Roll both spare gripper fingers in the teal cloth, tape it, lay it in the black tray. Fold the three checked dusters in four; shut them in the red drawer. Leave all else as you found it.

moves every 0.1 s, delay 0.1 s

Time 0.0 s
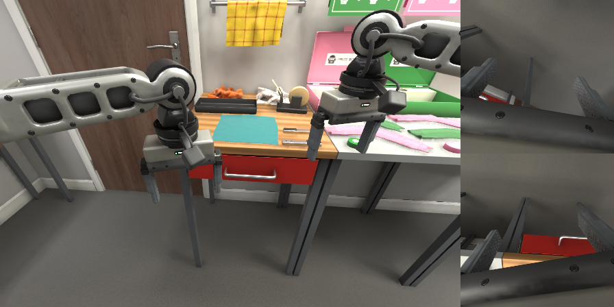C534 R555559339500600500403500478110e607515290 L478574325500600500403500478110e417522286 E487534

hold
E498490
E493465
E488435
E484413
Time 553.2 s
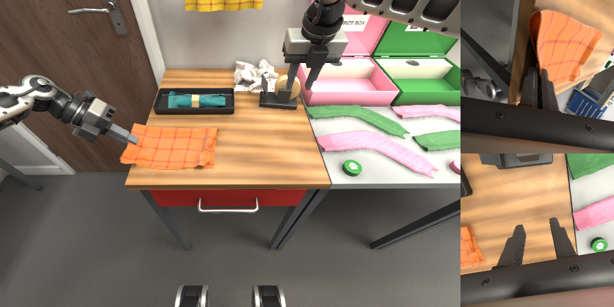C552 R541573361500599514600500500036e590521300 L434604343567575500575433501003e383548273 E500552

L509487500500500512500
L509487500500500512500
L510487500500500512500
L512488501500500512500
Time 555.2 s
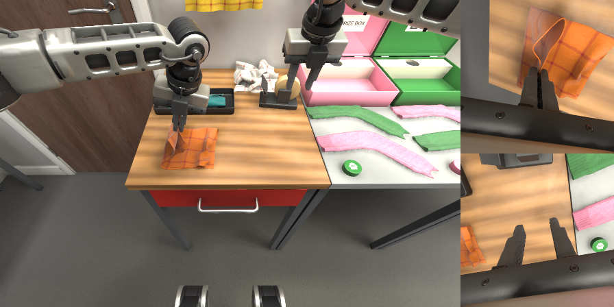C552 R541573361500599514600500500036e590521300 L467592343471596500596529501003e420531305 E500552

L517510499500500512500
L515511500500500510500
L514512500500500508500
L513512500500500507500
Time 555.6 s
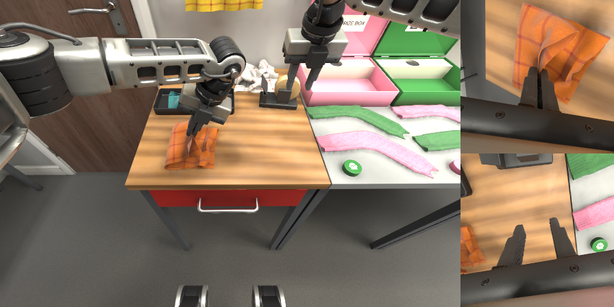C552 R541574361500599514600500500036e589521300 L474597343456590500590544501003e435533308 E500552

L512513499500501507500
L512513500500501507500
L511512500500500506500
L508508499500500504500
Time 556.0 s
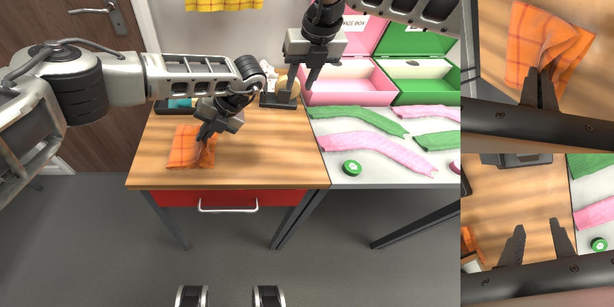C552 R541573361500599514600500500036e590521300 L479602343446584499584554500003e447537308 E500552

hold
hold
hold
L503503501
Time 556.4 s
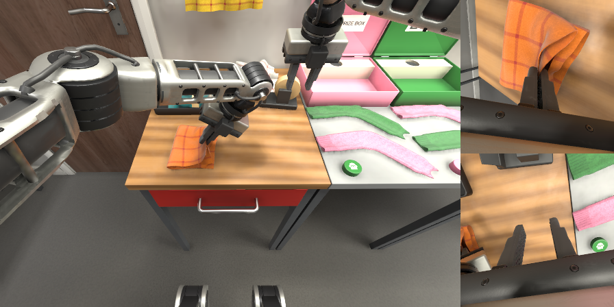C552 R541573361500599514600500500036e590521300 L480604342444583500583556500003e451539308 E500552

L507506501500500501500
L509507500
L508506499500500501500
L504504500
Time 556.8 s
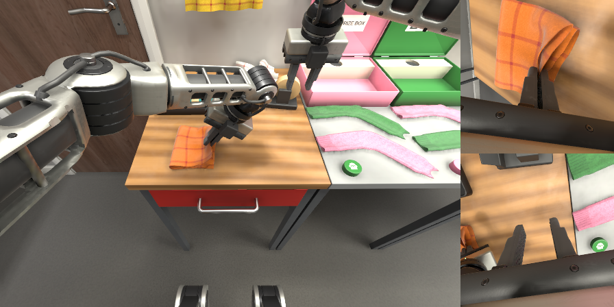C552 R541574361500599514600500500036e589521300 L484606343443582499582557501003e456540307 E500552

hold
hold
hold
L500500500500500500511
hold
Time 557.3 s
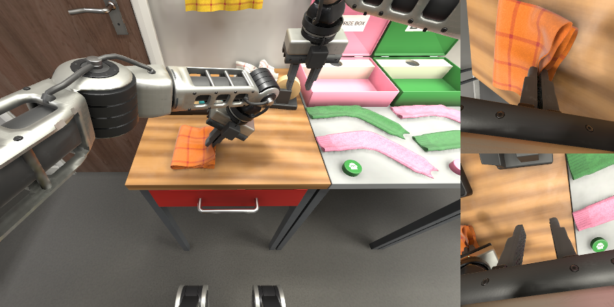C552 R541574361500599514600500500036e590521300 L484607343443582499582557500011e456541306 E500552

hold
hold
hold
hold
L506497499
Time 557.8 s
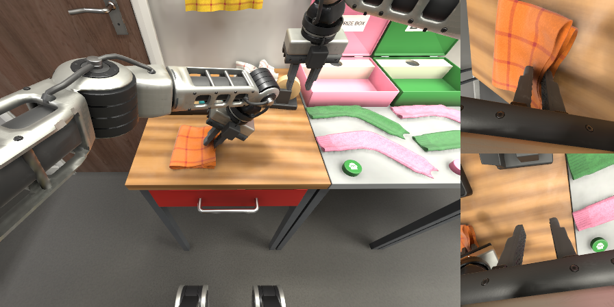C552 R541574361500599514600500500036e590521300 L484607343443582499582557500014e456541306 E500552

L511494499500500499500
L513492500500500498500
L510491500501500497500
L507489500501500493500
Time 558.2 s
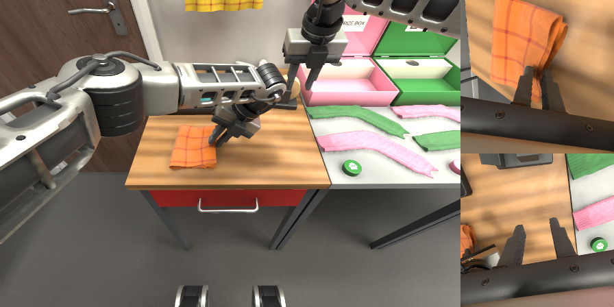C552 R541574361500599514600500500036e589521300 L488604343445583500583555501014e459540306 E500552

L504487500500500489500
L501486500499500488500
L498487500500500488500
L493490500500500487500
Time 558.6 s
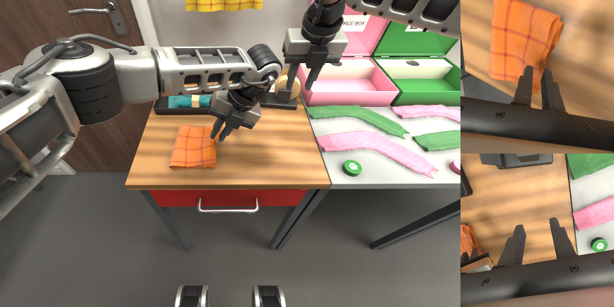C552 R541574361500599514600500500036e590521300 L489598342460592500592540501014e449535308 E500552

L488492501500500487500
L484494501500500487500
L483495501500500487500
L483495501500500487500
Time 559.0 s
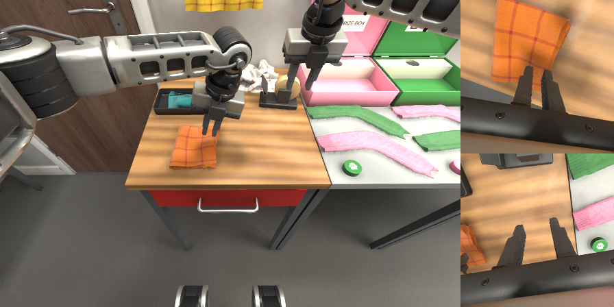C552 R541574361500599514600500500036e590521300 L484595343477597501597523501014e436535308 E500552

L484495501500500488500
L490497500500500492500
hold
hold
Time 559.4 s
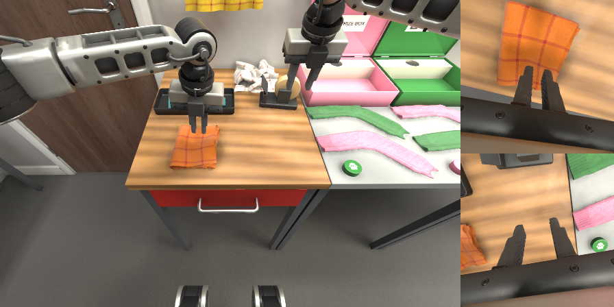C552 R541573361500599514600500500036e590521300 L479593343491600501600509501014e422535305 E500552

hold
hold
R502497505 L496509501499500498540
R504494510 L492517501499500495540
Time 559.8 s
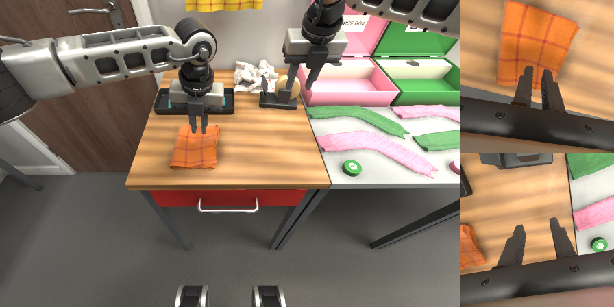C552 R541573361500599514600500500036e590521300 L479594343492600501600508500014e422535305 E500552

R504493512500499501500 L490519500499499494540
R504494511 L492517500500500495510
R504495509 L495516500500500497500
R503496507 L496514500
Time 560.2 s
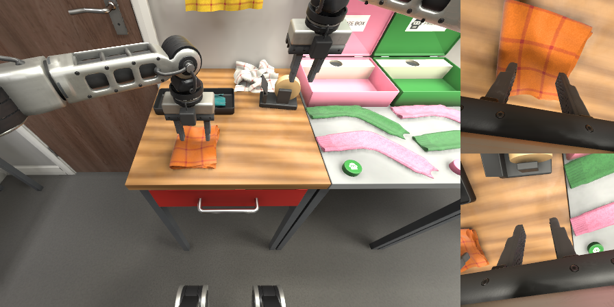C552 R543571366499599514600501501036e588520301 L475602343499600500600501501056e417540303 E500552

R503496506 L497512500
R503496506 L499512500
R502497506 L499512500
R502497506 L499511500
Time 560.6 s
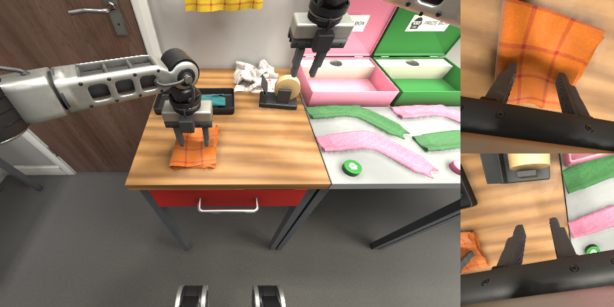C552 R544569369499599514600501501036e585519302 L474608343500600499600500501056e416543302 E500552

hold
L500502500
hold
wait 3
L500501500
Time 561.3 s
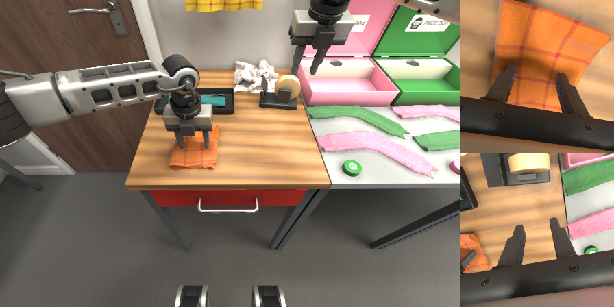C552 R545568370499599514600501501036e585519302 L474609343500600499600500501056e416544302 E500552

hold
L500501500
L500501500
hold
L500501500
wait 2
L501501500
L506501499
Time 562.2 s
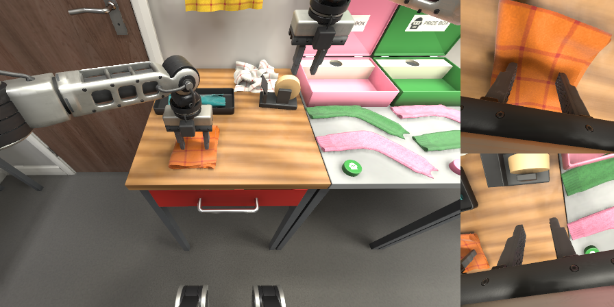C552 R545568370499599514600501501036e585519302 L474610343500600499600500501056e416544302 E500552

L511501497
L514501497
L514502497
L514502497
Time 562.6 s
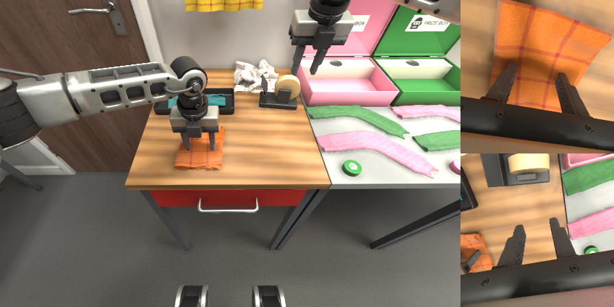C552 R545568370499599514600501501036e585519302 L479610342500600500600500501056e419544303 E500552

L514501497
L515501496
L516502496
L518502496
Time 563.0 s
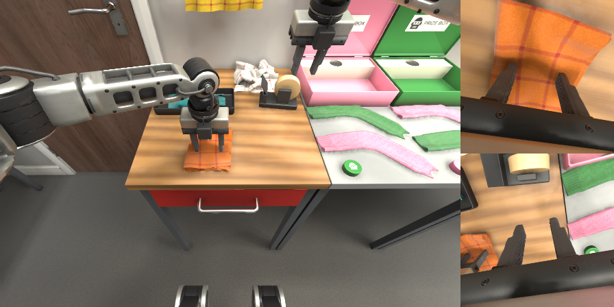C552 R545568370499599514600500501036e585519302 L486610341500600500600500501056e425545304 E500552

L520502496
L523502495
L524502494500501499500
L523502495
